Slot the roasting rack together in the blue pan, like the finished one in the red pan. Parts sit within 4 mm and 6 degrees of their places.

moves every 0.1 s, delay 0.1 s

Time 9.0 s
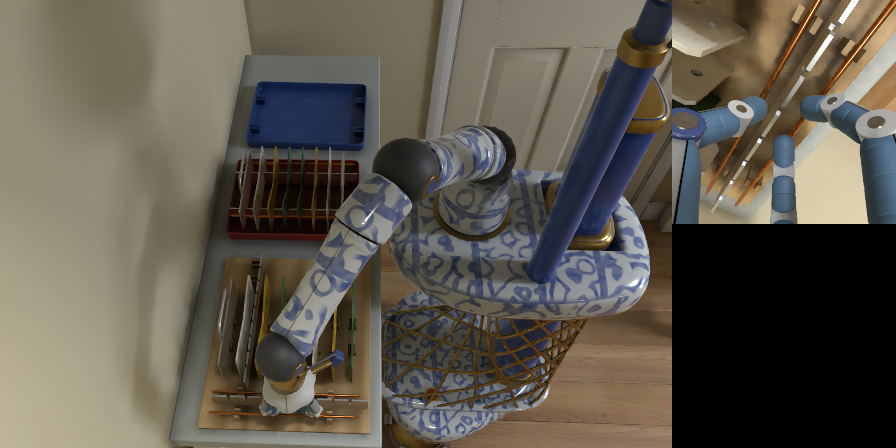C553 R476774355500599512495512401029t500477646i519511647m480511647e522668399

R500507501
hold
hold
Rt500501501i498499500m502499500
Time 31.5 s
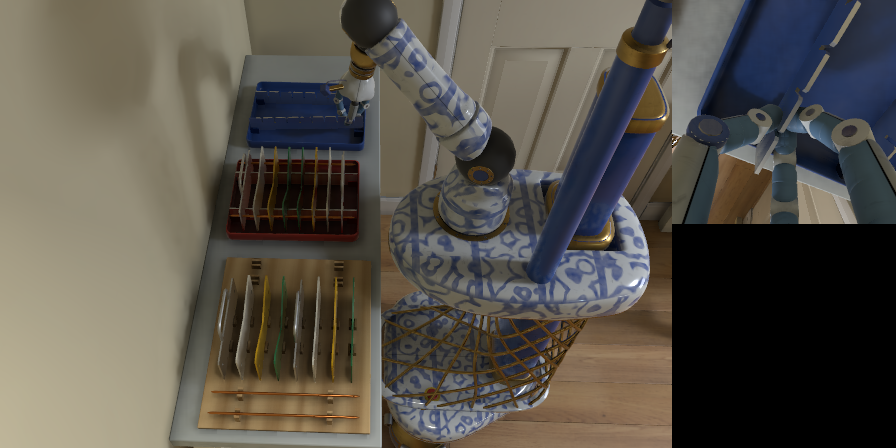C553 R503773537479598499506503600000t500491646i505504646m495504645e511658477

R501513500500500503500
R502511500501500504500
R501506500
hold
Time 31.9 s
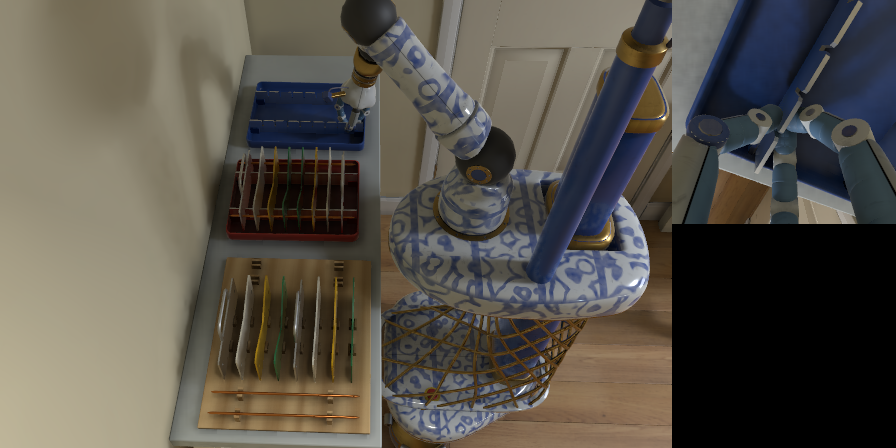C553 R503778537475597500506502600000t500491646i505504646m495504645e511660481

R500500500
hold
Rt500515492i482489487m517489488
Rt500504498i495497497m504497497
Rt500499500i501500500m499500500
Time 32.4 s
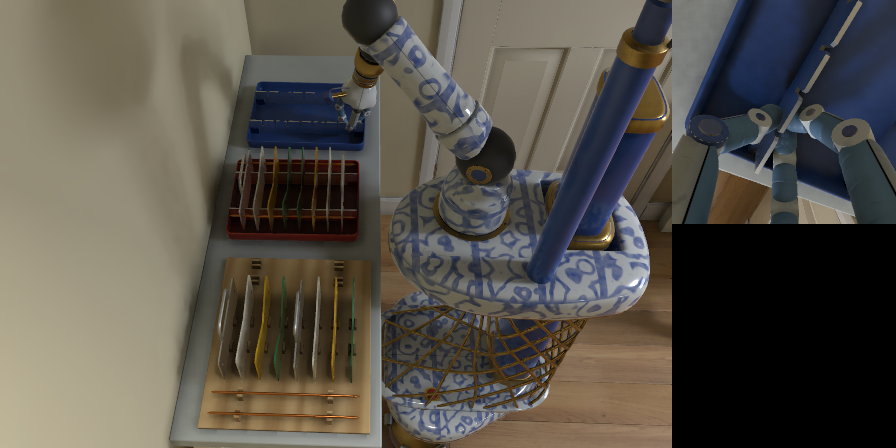C553 R504778537475597500506502600000t500490646i505504646m495504645e512660481

R500501500t500499500i501501500m499501500
Rt500499499i501501499m499501499
Rt500498499i502501499m499501499
Rt500493500i507503500m494503500
Rt500491500i509504501m492504501
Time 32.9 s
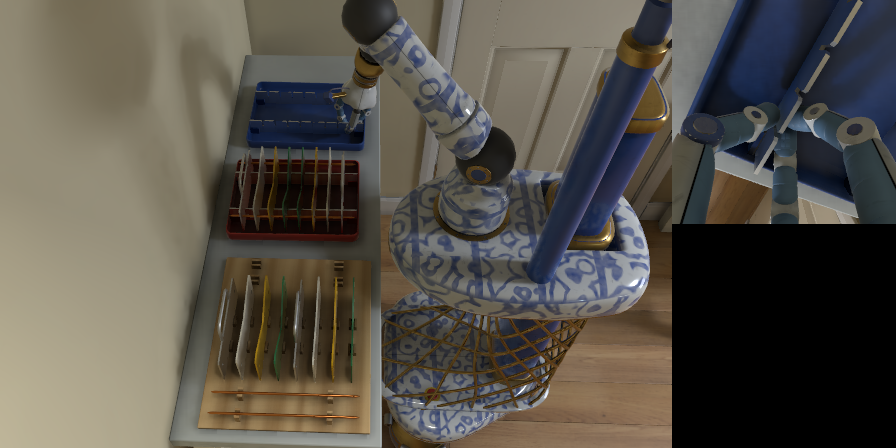C553 R503778537475597500506502600005t500487646i508506646m492506645e512660481

Rt500495500m492503501
Rm492503502
Rm493502502
Ri501500500m493501502
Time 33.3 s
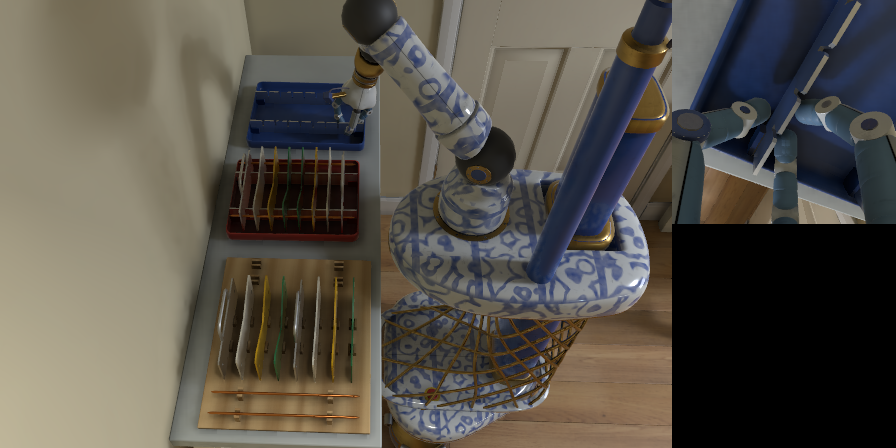C553 R503778537475597500506502600021t500480646i516510647m487509645e512660481

hold
hold
Rm496499501
R500500500499500500500e510494507
Re520488513
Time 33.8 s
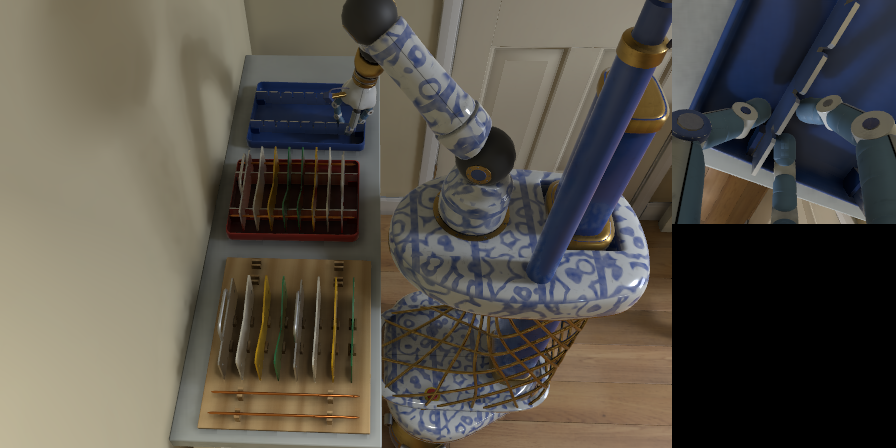C553 R503778537475597500506502600024t500480646i517510647m483511647e512660481

Re525486515
Rm498499500e525488514
R500496500e522489509
R500485500m498498500e516488498
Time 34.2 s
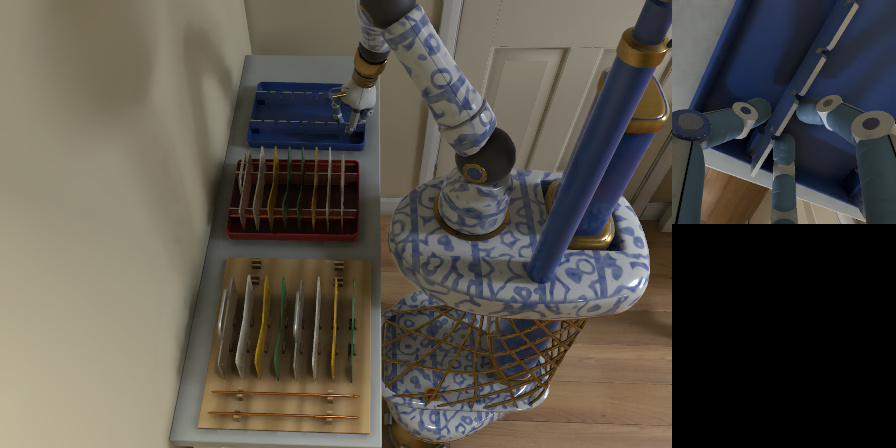C553 R503778537475597499506502600024t500480646i517510647m482511647e521655487

R500474500500501499500m499498500
R498465499500501495500m502500500
R498458498500500490500m503501500
R498451495500499486500
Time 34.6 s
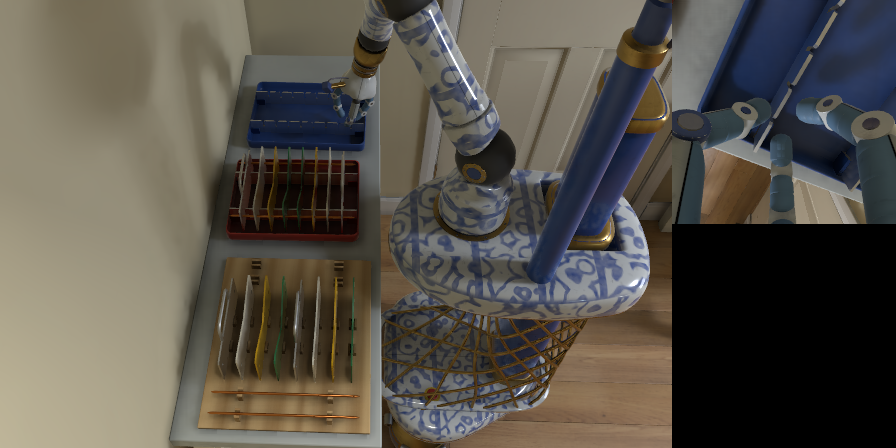C553 R503769537478597499507502600024t500480646i517510647m480509647e526650482

R498451488500499485500
R498460477500496488500
R499473468501492492500
R500486462501486496500
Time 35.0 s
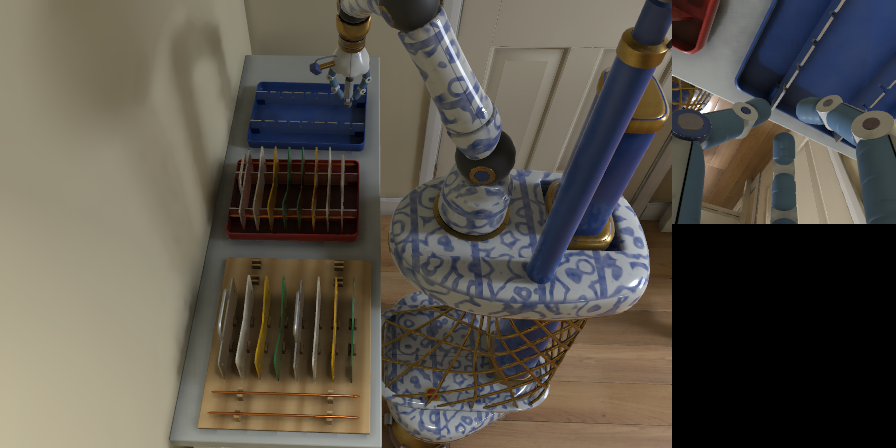C553 R503750532496600499504501600023t500480646i517510647m483510647e528644468

R500494456501483499500
R500498449500482501500
R500499445500482501500
R500499443500482501500
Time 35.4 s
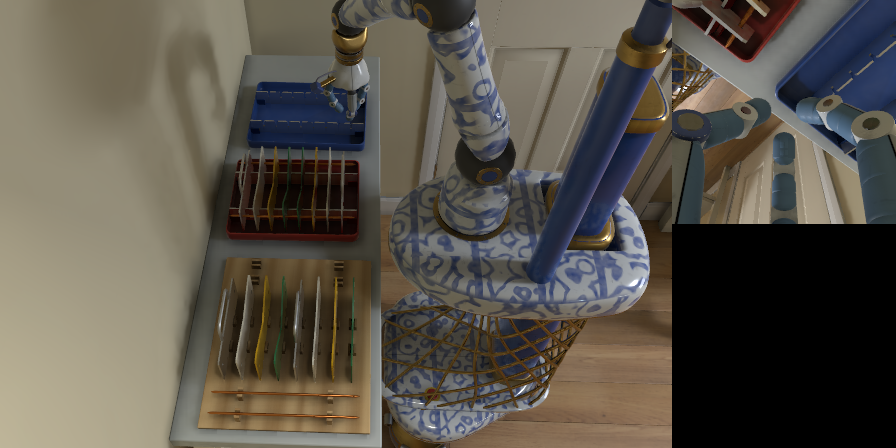C553 R504747514498600501482499598023t500480646i517510647m483510647e541637458

R500499443501482500500
R500499443501482500500
R500499442500482501500
R500500442499483501500
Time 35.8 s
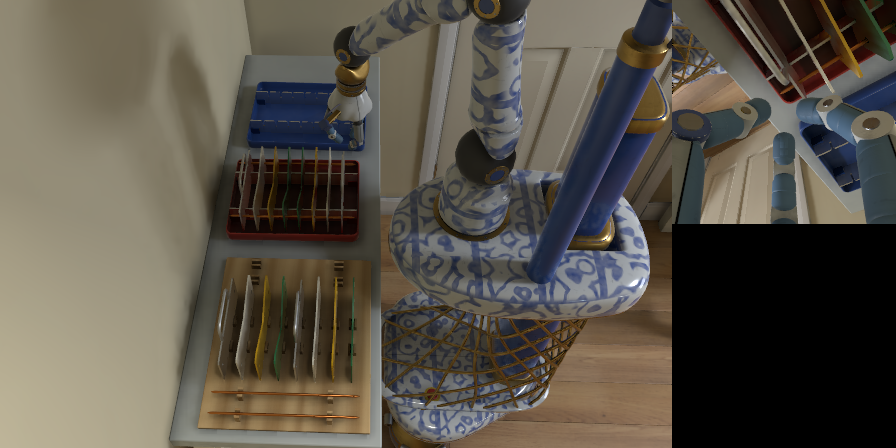C553 R504746490497600503457496590023t500480646i517510647m483510647e560633457

R501500442499483501500
R500500442500482501500
R500500442500482500500
R501500442500482500500
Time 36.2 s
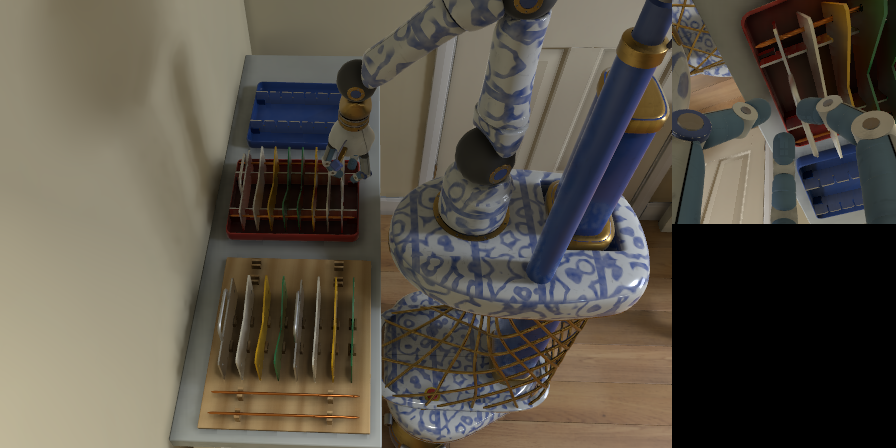C553 R503746466494600503435494576023t500480646i517510647m483510647e570633459

R501500442499482501500
R501500442499482501500
R500500442499483500500
R500500441500483500500
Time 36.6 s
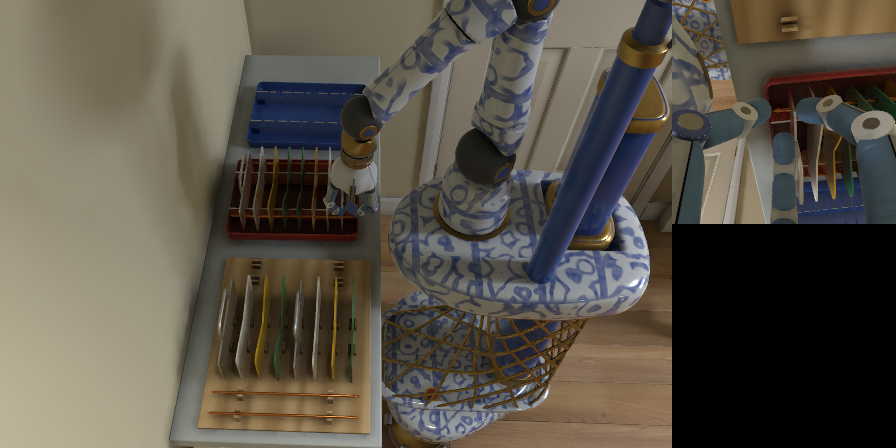C553 R504746443492600503418492556023t500480646i517510647m483510647e569633457

R501500442500482500500
R501500442500482500500
R500501444499482500500
R500502448499482501500
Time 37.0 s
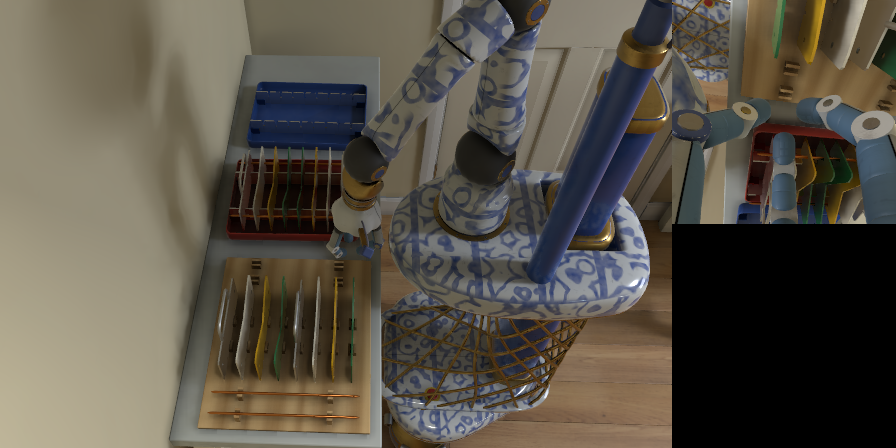C553 R504746419491600503406490533023t500480646i517510647m483510647e562633450

R501504454500482501500
R501509461500485500500
R500519467499489500500
R499531475499495500500e480509468
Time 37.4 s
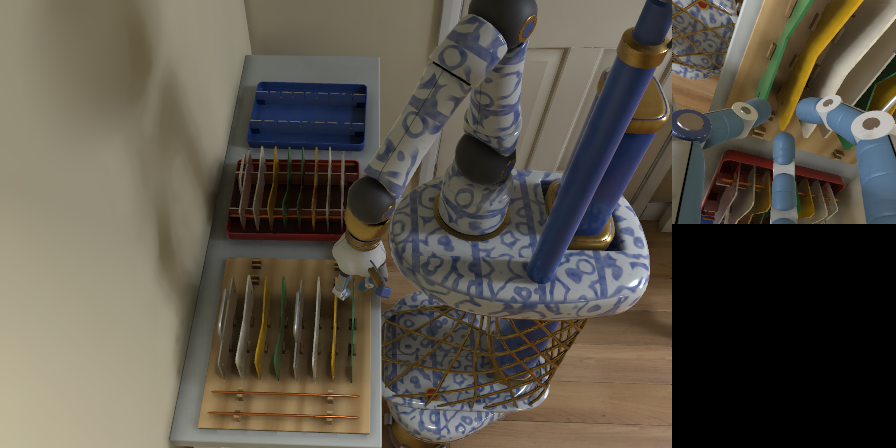C553 R504748399489599502401489509023t500480646i517510647m483510647e556634441

R500537483
R500533492
R500523499
R500511501
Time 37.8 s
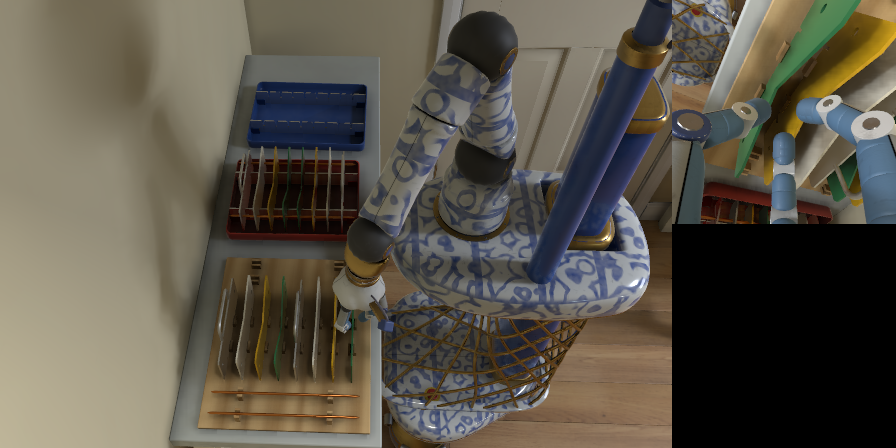C553 R504761392489599501401489505023t500480646i517510647m483510647e548638429

R500503500
hold
hold
R498508502
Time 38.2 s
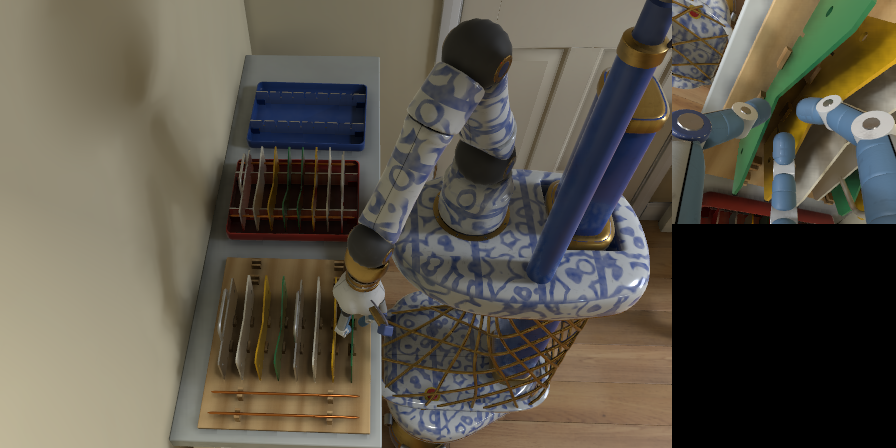C553 R504764392489599500401489505023t500480646i517510647m483510647e546639427

R497517504
R497522503
R498522501
R499520500
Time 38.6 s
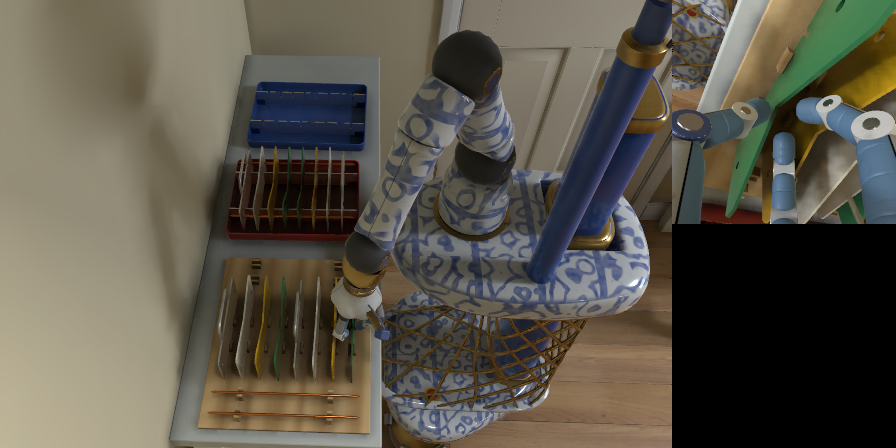C553 R503771393489599500401489505023t500480646i517510647m483510647e543641423

R499516500
R499509501
hold
hold
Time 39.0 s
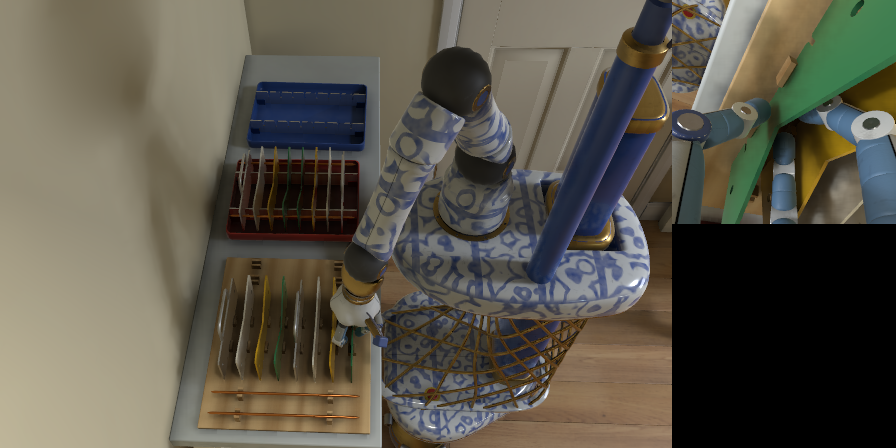C553 R502777393489599500401489505023t500480646i517510647m483510647e539644419

hold
Rt500502501i498499500m503498500
Rt500504501i496498500m505497500
Rt500505500i496498500m505497500
Rt500506500i495497500m505497500
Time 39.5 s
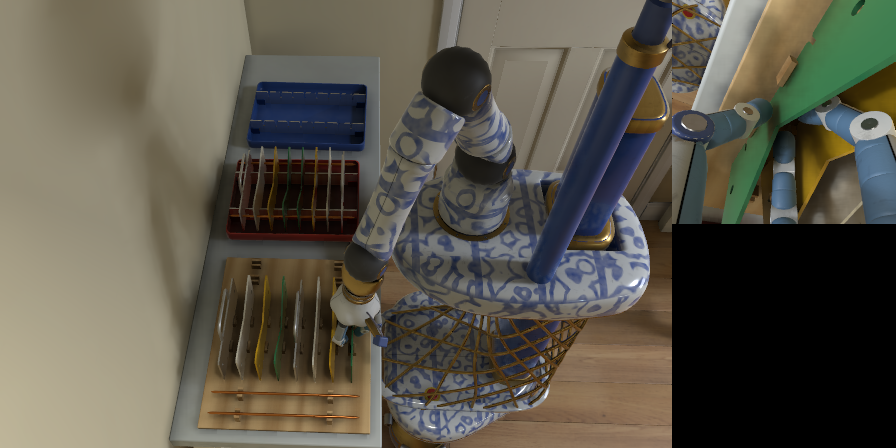C553 R502777393489599500401489505019t500482647i515509647m485509647e539644419

Rt500506500i495497500m505497500
R500500500t500503500i495497500m505497500
Rt500500499i495497500m506497499
Ri495497500m506497499
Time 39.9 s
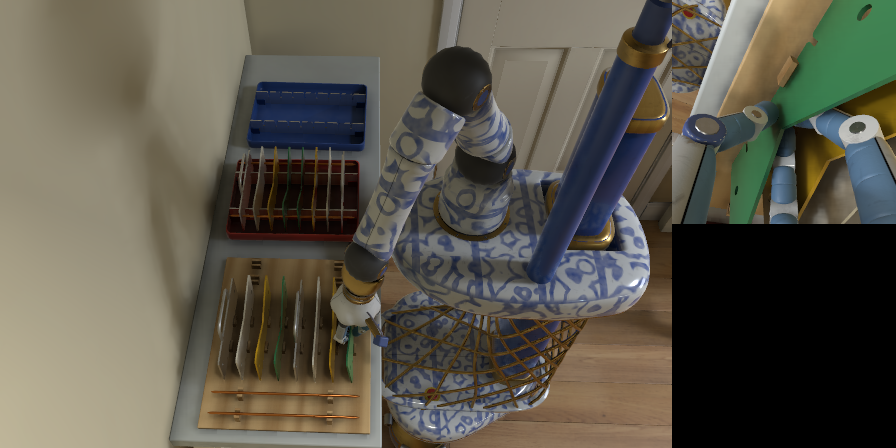C553 R502777393489599500401489505007t500487648i510506647m491505647e539644419

R500498500t500502499m503498499
R501490500t500511495i489494492m511494492
R502480500t500520490i479488483m521488483
R502473500t500524485i473485476m527484476
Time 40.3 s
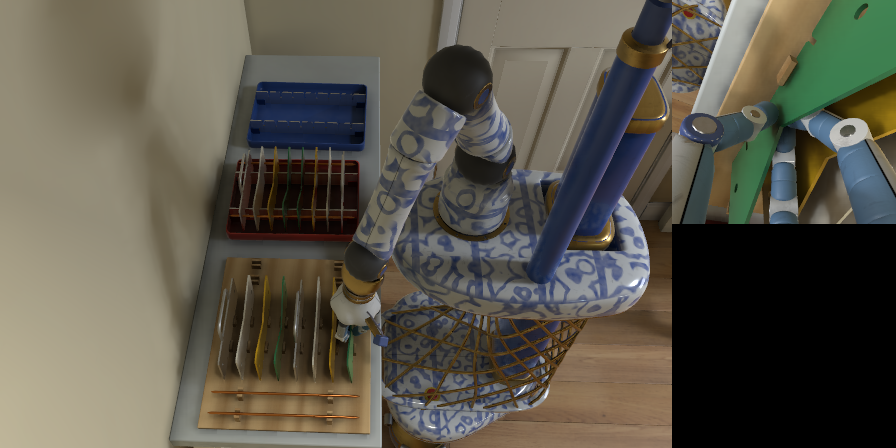C553 R502775393489599500401489505002t500487647i506503647m494503647e540643420

R502469500501500499500m526485477
R501461500501500498500m526485478
R501454502500500497500
R499450511500500497500
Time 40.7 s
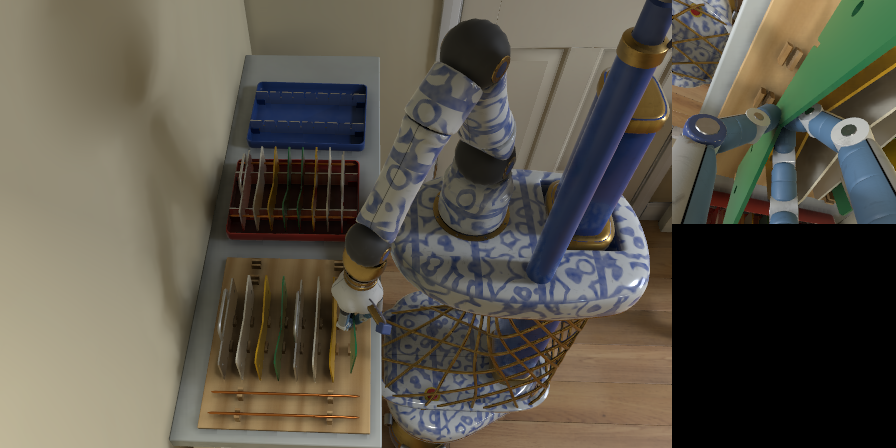C553 R503762393490600501401490505000t500490646i505503646m495503645e547638429

R497453523500500497500
R492466538
R489481550
R488493556
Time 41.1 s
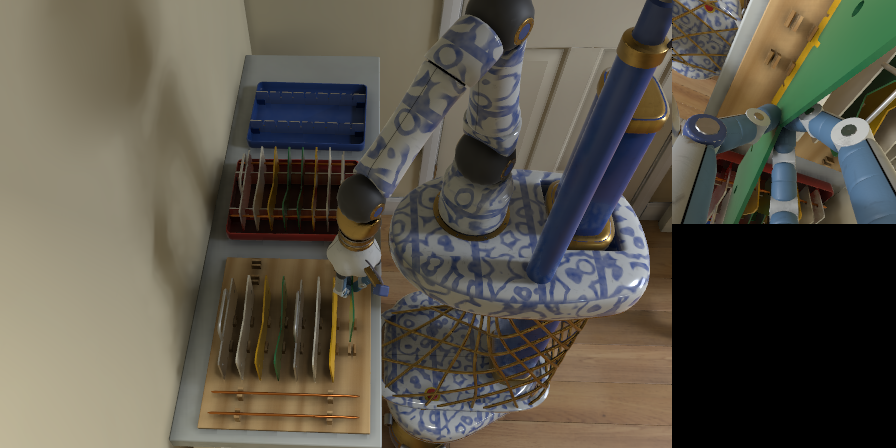C553 R502744401494600500400494505000t500490646i505503646m495503645e556633443

R488498558
R487500558
R487500558
R487500558
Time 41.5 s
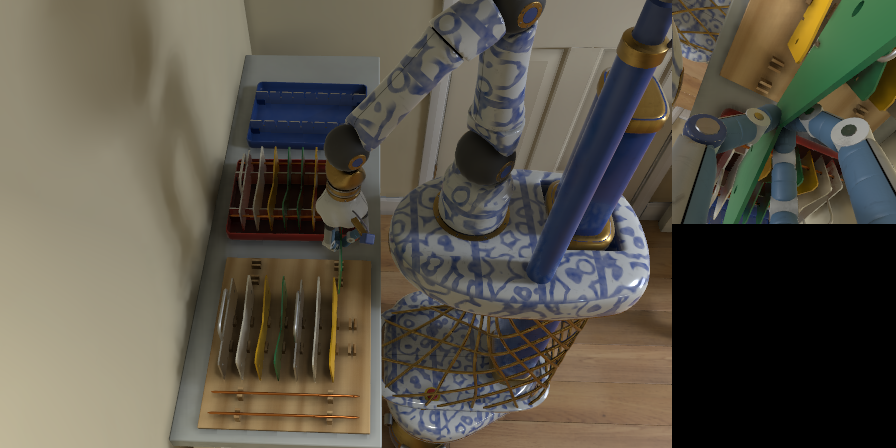C553 R497742425494600499400494505000t500490646i505503646m495503645e562633451

R487500559
R487500559501501500500
R488501559
R488501559
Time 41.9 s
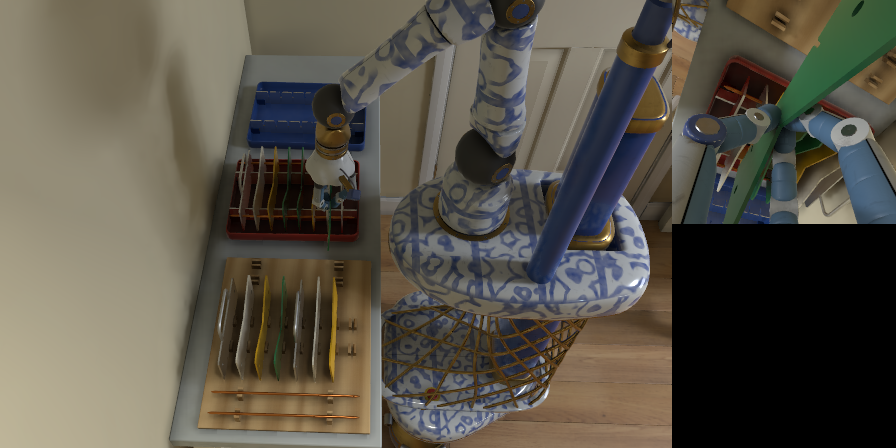C553 R492742448494600499400494505000t500490646i505503646m495503645e562633454

R488500559
R487500559502500500500
R487501559
R487501559
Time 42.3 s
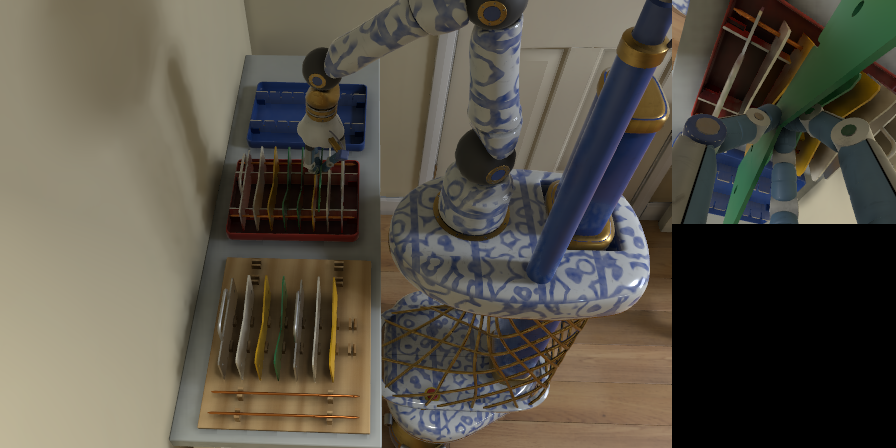C553 R488742472495600498400495505000t500490646i505503646m495503645e555633453

R488500559501501500500e464509501
R488500559
R488501558
R488501558
